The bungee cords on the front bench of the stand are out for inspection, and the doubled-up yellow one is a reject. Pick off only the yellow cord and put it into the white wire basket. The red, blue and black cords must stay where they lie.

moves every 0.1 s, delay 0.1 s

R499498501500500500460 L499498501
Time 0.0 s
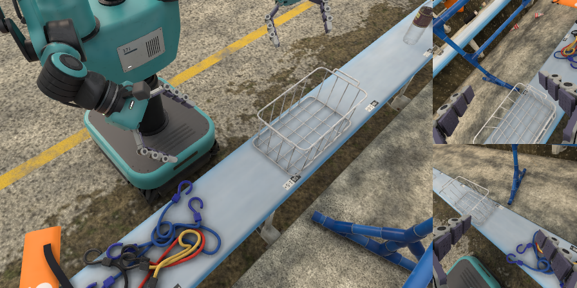C554 R481630352577564504473538411116e409514404 L552613413522550416404527492116e486506494

R499503498500501501460 L501498503
R499512493500503503460 L505498506500498500500
R498524486500505505460 L511499513500496500500
R498535479501507508460 L518499520500494500500
R497543474501509510460 L525499530500492500500
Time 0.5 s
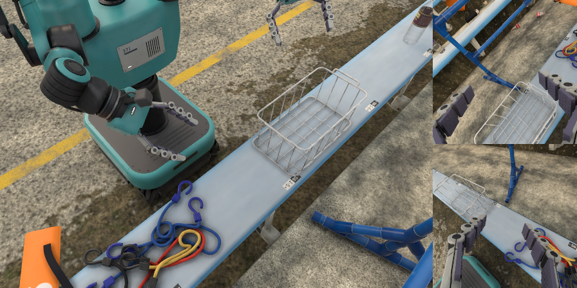C554 R480635349575566502469537412069e410515402 L554613416523550417404527489116e486506495

R496548472501510511462 L531498538500490500500
R495551472501510512500 L536498546500488500500
R494552472501510512500 L538498552500486500500
R493553473501511512500 L539499558500485500500
R491553474501511512500 L538499562500484499500
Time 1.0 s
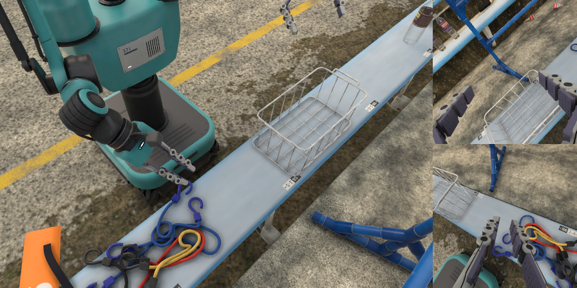C554 R479654339564576494453533418022e416526391 L567612431535550421407527476116e488506499

R491554475501511513500 L536499565500484499500
R490554476501511513500 L533499566500484500500
R489554477501511513500 L530499565500484500500
R489554478501511512500 L526499563500485500500
R488553479501510512500 L521498557501486500500
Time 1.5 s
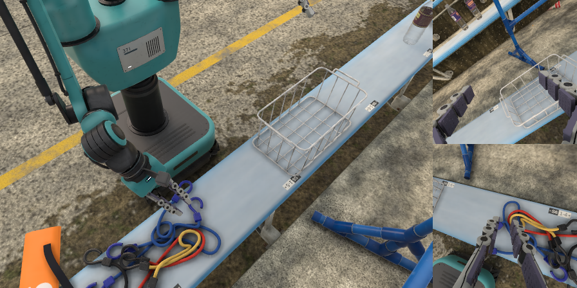C554 R476676329550586487437526427022e423540381 L581613456550550430414527457116e489506506

R487552480501510512500 L517498551501488500500
R488546483501509511500 L513498541501490500500
R490537487501507509500 L509499530500493500500
R493525492500505506500 L505499519
hold
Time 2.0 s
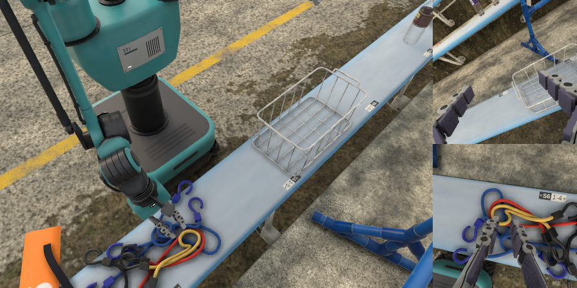C554 R471694322535592484426517435022e427556375 L587613473559550437420527446116e489506511

L500498505
L499498502500499499500
R499499500
hold
hold
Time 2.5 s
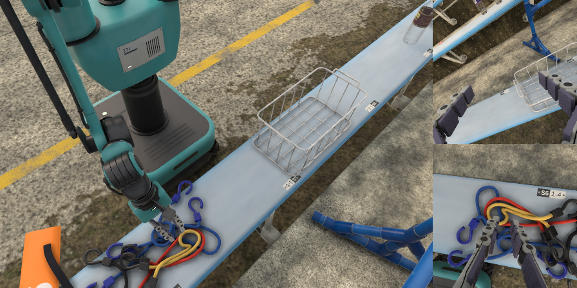C554 R471697321533593483424515437022e428558374 L587613475561550438421527445116e489506511

hold
hold
R499497500 L499497501
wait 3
R500500500
R501507499
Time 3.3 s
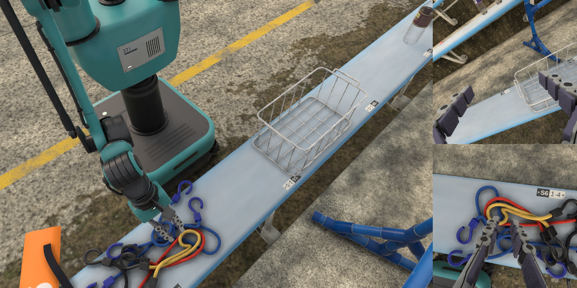C554 R471697321533593483424515437022e428558374 L587612475561550438421527445116e489506511

R502515498
R503524497
R504528496
R505527496
R505524496
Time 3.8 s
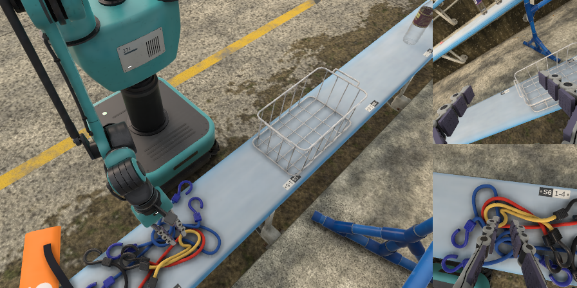C554 R472703320533593483424515437022e429564373 L587612475561550438421527445116e489506511

R504521497
R504518497
hold
hold
R500501500
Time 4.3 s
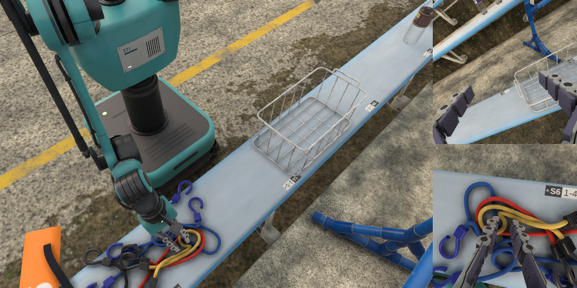C554 R473712319533593483424515437022e431573371 L587612475561550438421527445116e489506511

hold
R500499501500500500478
hold
hold
hold
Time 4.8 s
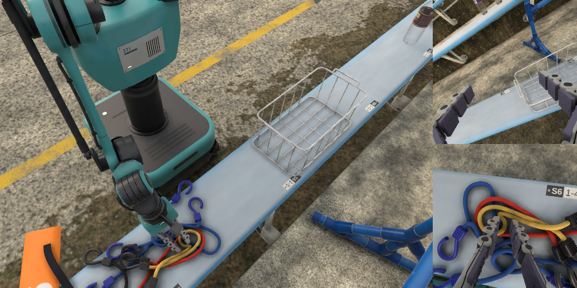C554 R474712319533593483424515437013e431574371 L587612475561550438421527445116e489506511

hold
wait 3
R498490498
R496481496
R493468493
R491459491 L499498501
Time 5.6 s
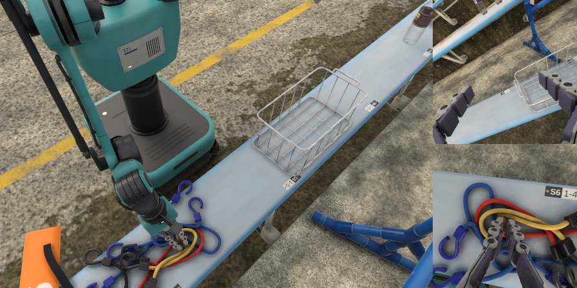C554 R473710318533593483424515437007e430572371 L587612475561550438421527445116e489506511

R489453488
R488450486
R486448484
R484447482
R484446481
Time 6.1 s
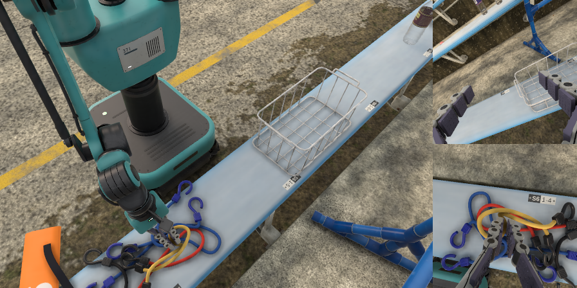C554 R469694314533593483424515437007e426557373 L587612475561550438421527445116e489506511

R484446481
R485443483
R487440486
R490436491
R494432494
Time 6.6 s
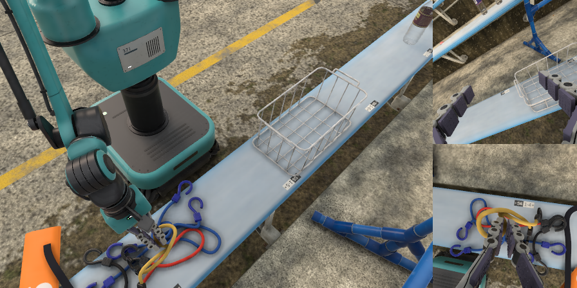C554 R464673307533593483424516437007e418542379 L587612475561550438421528445116e489506511

R497429497
R498428499
R499432500
R499439500
R499451500
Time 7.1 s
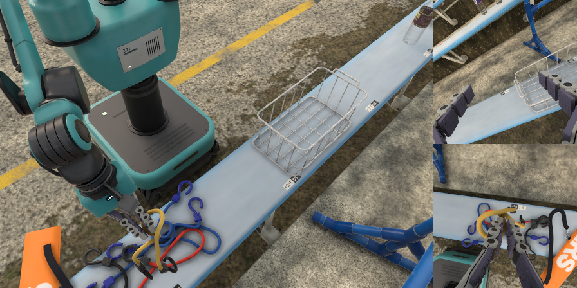C554 R462646305533593483424515437007e413525390 L587612475561550438421528445116e489506511

R499463500
R499477500
hold
hold
R500497500
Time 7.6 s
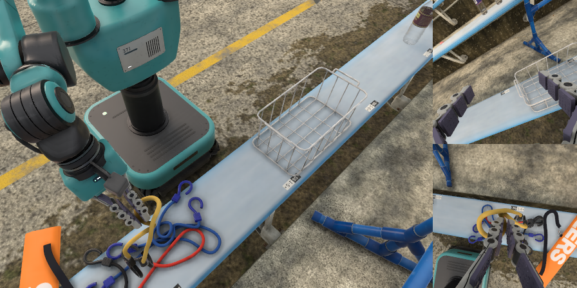C554 R462633305533593483424515437007e410519397 L587612475561550438421527445116e489506511

hold
hold
hold
hold
hold
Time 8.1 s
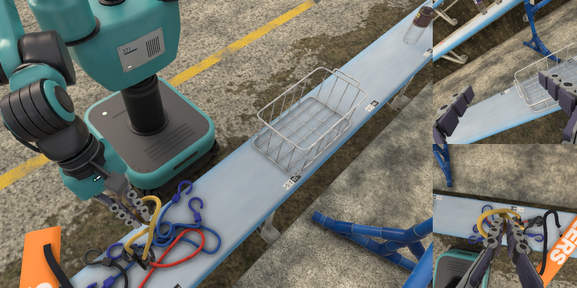C554 R462632305533593483424515437007e410519397 L587612475561550438421527445116e489506511

hold
hold
hold
hold
hold
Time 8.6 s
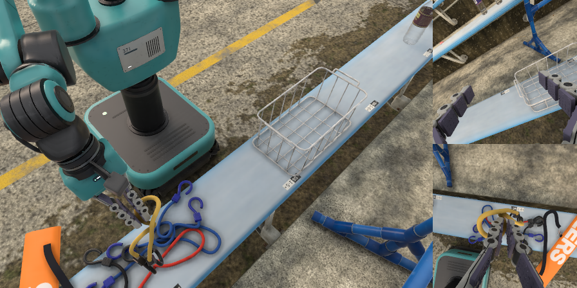C554 R462632305533593483424515437007e410519397 L587612475561550438421527445116e489506511

hold
hold
hold
hold
hold
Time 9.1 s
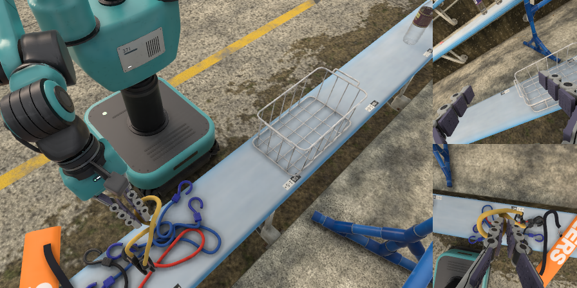C554 R462632305533593483424515437007e410519397 L587612475561550438421527445116e489506511

hold
hold
hold
hold
hold
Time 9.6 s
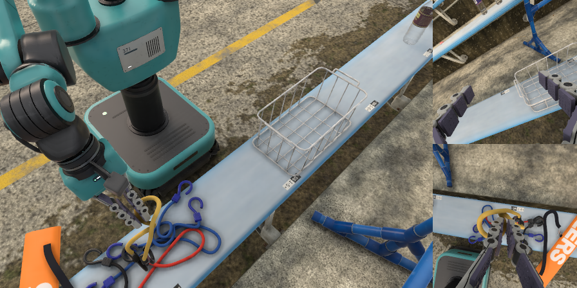C554 R462632305533593483424515437007e410519397 L587612475561550438421527445116e489506511

hold
hold
hold
hold
hold
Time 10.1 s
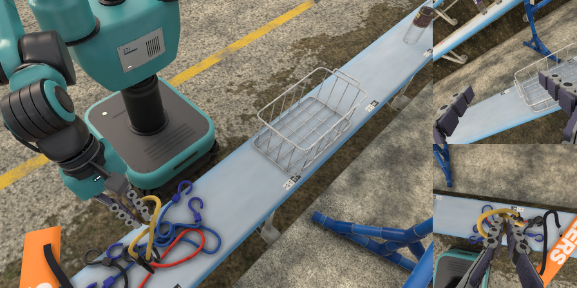C554 R462632305533593483424515437007e410519397 L587612475561550438421527445116e489506511

hold
hold
hold
hold
hold
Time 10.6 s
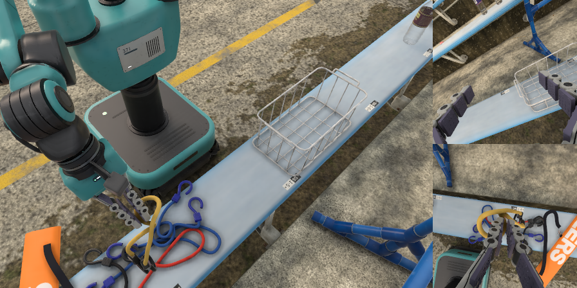C554 R462632305533593483424515437007e410519397 L587612475561550438421527445116e489506511

hold
hold
hold
hold
hold
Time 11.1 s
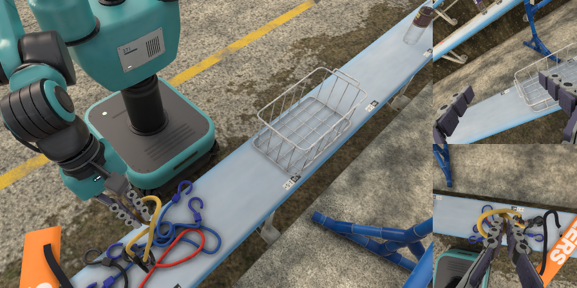C554 R462632305533593483424515437007e410519397 L587612475561550438421527445116e489506511

hold
hold
hold
hold
hold
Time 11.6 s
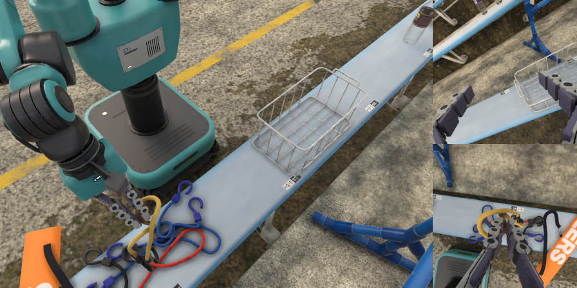C554 R462632305533593483424515437007e410519397 L587612475561550438421527445116e489506511

hold
hold
hold
hold
hold
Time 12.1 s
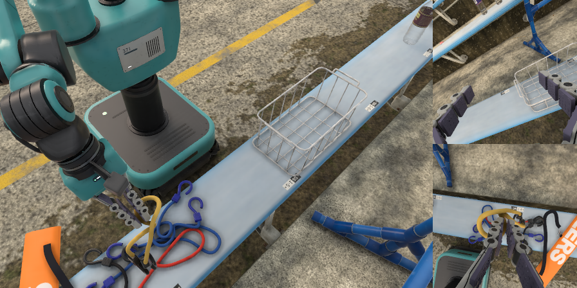C554 R462632305533593483424515437007e410519397 L587612475561550438421527445116e489506511

hold
hold
hold
hold
hold
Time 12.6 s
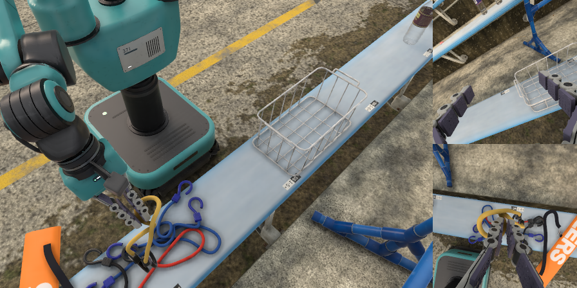C554 R462632305533593483424515437007e410519397 L587612475561550438421527445116e489506511

hold
hold
hold
hold
hold
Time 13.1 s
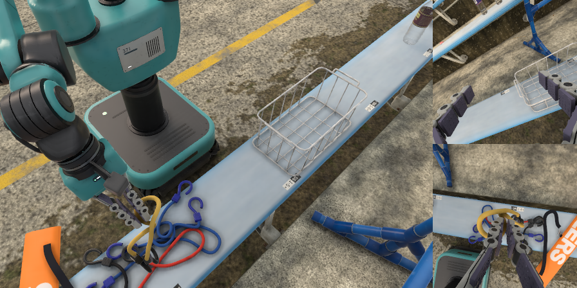C554 R462632305533593483424515437007e410519397 L587612475561550438421527445116e489506511

hold
hold
hold
hold
hold
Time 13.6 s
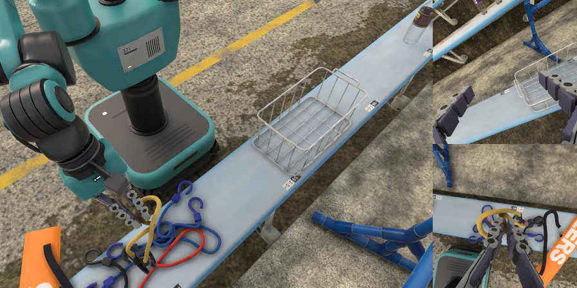C554 R462632305533593483424515437007e410519397 L587612475561550438421527445116e489506511

hold
R504496507499499500500
R511493514499497500500
R521488526498495500500
R529484536497492500500
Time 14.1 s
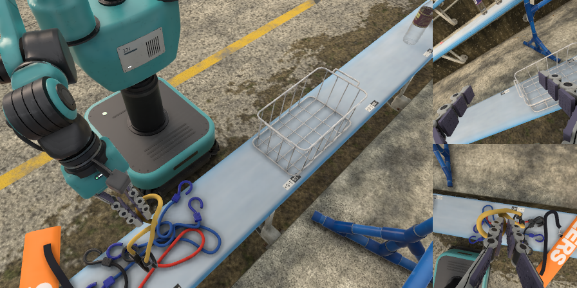C554 R463632306533593483425515436007e410518398 L587612475561550438421528445116e489506511

R537480545495490501500
R542478551495488500500
R545476554495487500500
R546476555495487500500
R546476555495487500500
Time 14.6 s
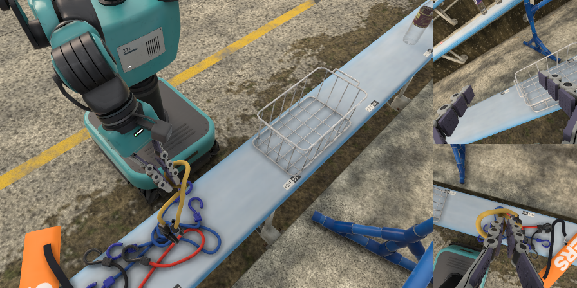C554 R477625322535592482433510426007e413512409 L587612475561550438421527445116e489506511

R546476556495487500500
R546476556494487500500
R546475556494486500500
R546476556495487500500
R546475555495487500500
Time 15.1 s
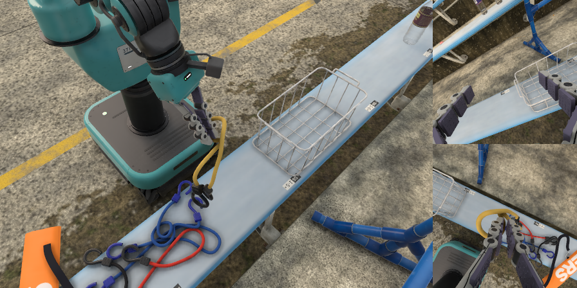C554 R496616344537591481447504415007e413506423 L587612475561550438421527445116e489506511

R546476555495487500500
R545476555495486500500
R546476556495486500500
R546476556495487500500
R547478556495487500500
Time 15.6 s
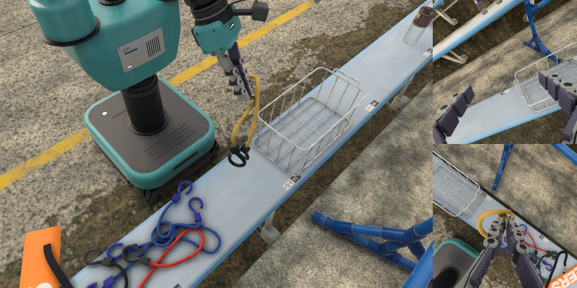C554 R514607365539590481463497407007e414504432 L587612475561550438421527445116e489506511

R547480555495487500500
R548482555495487500500
R549484555496487500500
R550487555498487499500
R551490555499488499500
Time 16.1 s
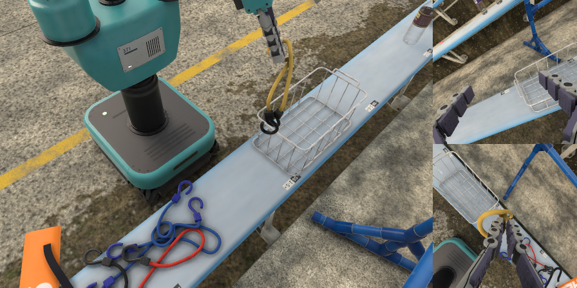C554 R533600386541589482480490403007e417504437 L587612475561550438421527445116e489506511

R552494555500488499500
R552497554500488499500
R551505553501487499500
R548515551501487499500
R538533543501490499500
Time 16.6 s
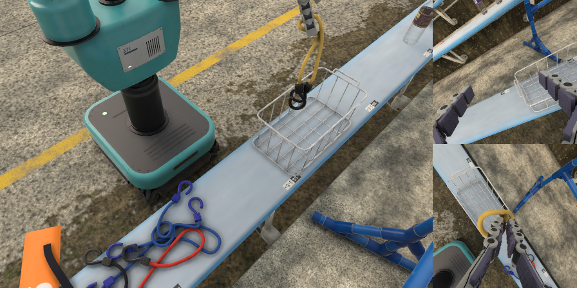C554 R554599407544589488496489401007e428508439 L588612475561550438421527445116e489506511

R526549534500493500500
R513561522
R502568513 L499498500500500500500
R496572507
R493573504
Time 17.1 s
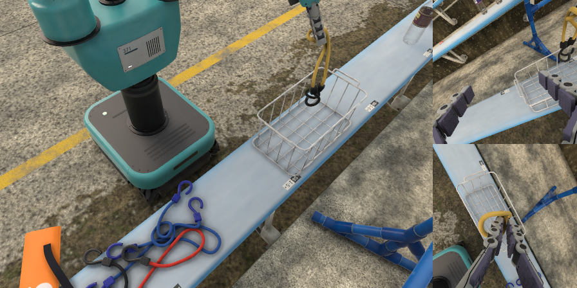C554 R565617420545589492505489401007e442516440 L588612475561550438421527445116e489506511

R492573503
R492573503
R493573503
R495572504
R503569507500499501500
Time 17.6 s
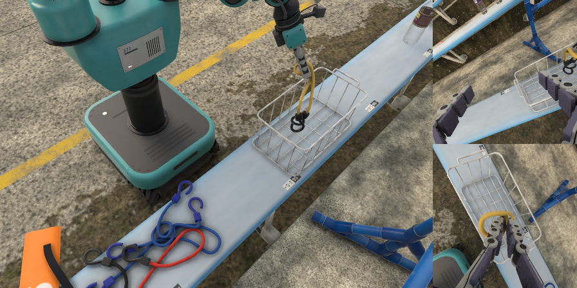C554 R562647421545589492505489401007e455528439 L588612475561550438421527445116e489506511

R512565511500498501500
R524558516500497501500
R533552520501496501500
R539547522501496502500
R542544523501495502500
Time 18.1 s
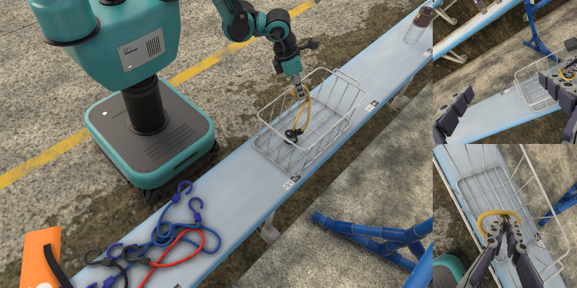C554 R568672425544589494508489401007e469547439 L588612475561550438421527445116e489506511

R541541521500496501500
R537537520500496501500
R529530516500497500500
R521521512
R513512508
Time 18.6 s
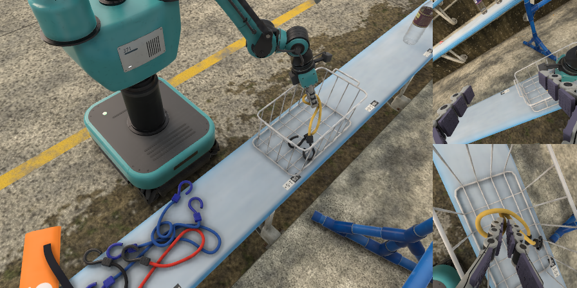C554 R584689433542591496513490401007e477569442 L588612475561550438421527445116e489506511

hold
hold
hold
R499498500500499500500
hold
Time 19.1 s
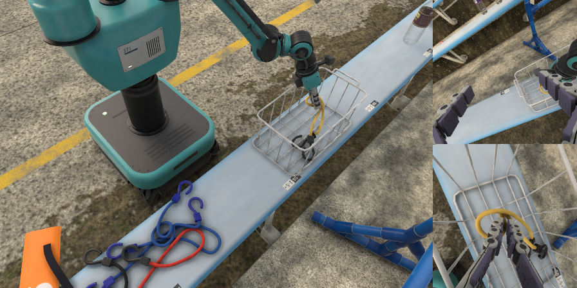C554 R587692435542591497514490402007e478575443 L588612475561550438421527445116e489506511

hold
hold
R499498500500500500529
hold
hold
hold
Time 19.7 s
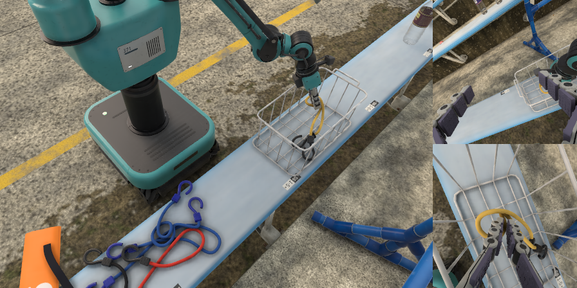C554 R587692435542591497515490402010e478575443 L588612475561550438421527445116e489506511

hold
hold
R499496500
R498489500
R497479500
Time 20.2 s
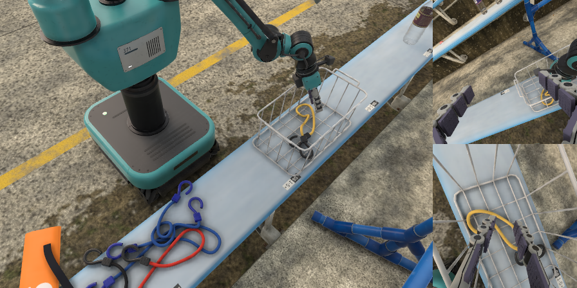C554 R587692435542591497515490402036e478575443 L588612475561550438421527445116e489506511

R496466500
R495455500500500500533
R495446500
R495440500
R495434500
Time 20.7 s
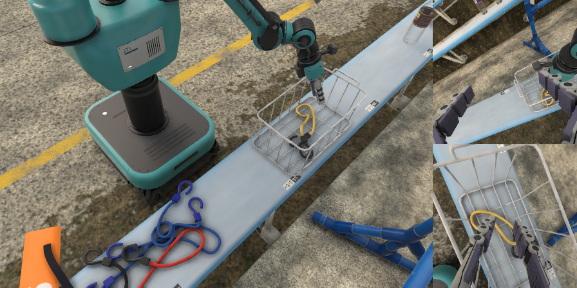C554 R586680435542591497515490402039e476564443 L588612475561550438421527445116e489506511

R495430500
R495432500
R495437500
R496449501
R497461501
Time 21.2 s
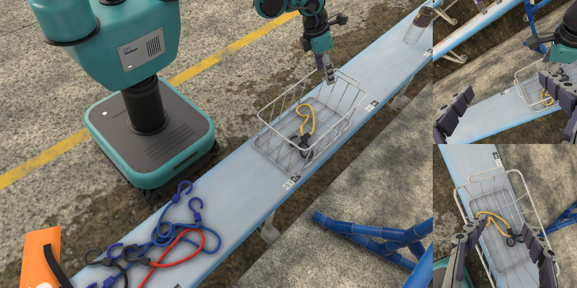C554 R584655435542591497515490402069e468546443 L588612475561550438421527445116e489506511

R498475501
R499486500
hold
hold
hold
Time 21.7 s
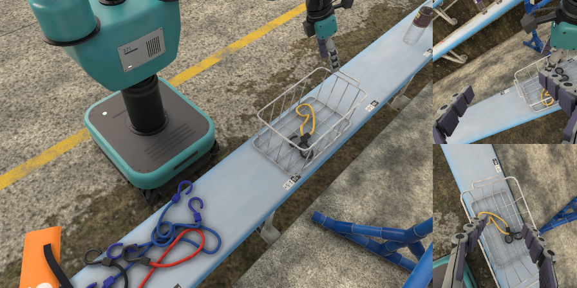C554 R584646435542591497515490402069e465540444 L588612475561550438421527445116e489506511

hold
hold
hold
hold
hold
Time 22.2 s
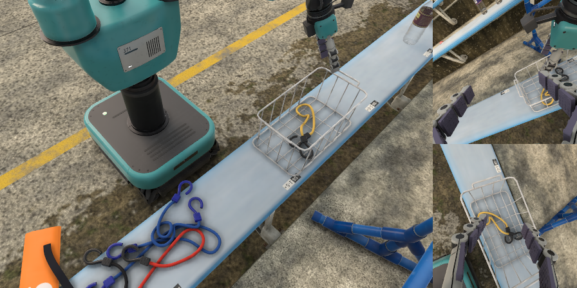C554 R584645435542591497515490402069e465540444 L588612475561550438421527445116e489506511

hold
hold
